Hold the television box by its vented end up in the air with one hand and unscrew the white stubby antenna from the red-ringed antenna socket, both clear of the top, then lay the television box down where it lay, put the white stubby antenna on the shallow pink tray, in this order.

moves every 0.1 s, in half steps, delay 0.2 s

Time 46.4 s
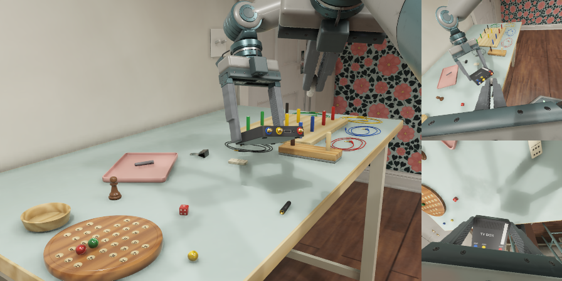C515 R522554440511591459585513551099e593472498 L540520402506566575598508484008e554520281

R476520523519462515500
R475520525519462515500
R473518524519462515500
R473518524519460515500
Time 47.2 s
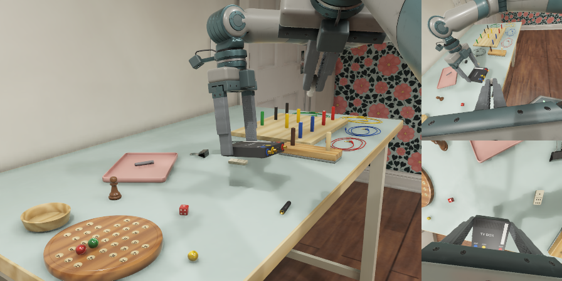C515 R514561448508598483553510584099e585495496 L540520402506566575598508484008e554520281

R474528523519460515500
R478544520517466514500
R484566512511476508500
R494576506506488506500
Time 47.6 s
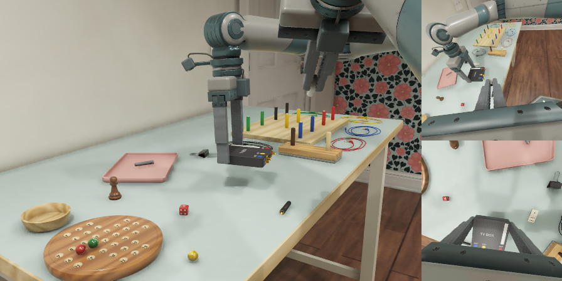C515 R508566452502600497529502596099e582503494 L540520402506566575598508484008e554520281

R499566502
R502544501
hold
hold
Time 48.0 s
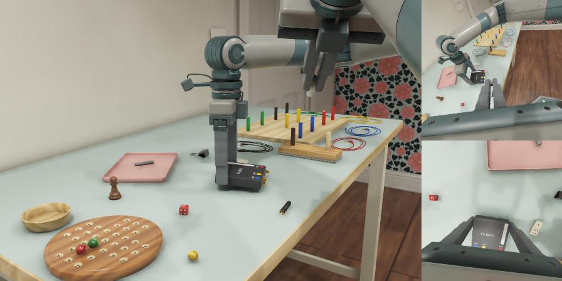C515 R507578453500600499524501597100e582507494 L540520402506566575598508484008e554520281

hold
hold
R504502497
R503496499500500500500 L503498499
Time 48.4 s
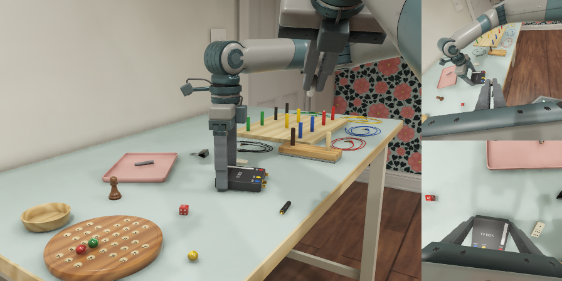C515 R507579453500600500524500597100e582508493 L540520402506566575598508484008e554520281

hold
hold
hold
R503496499500500500523
hold
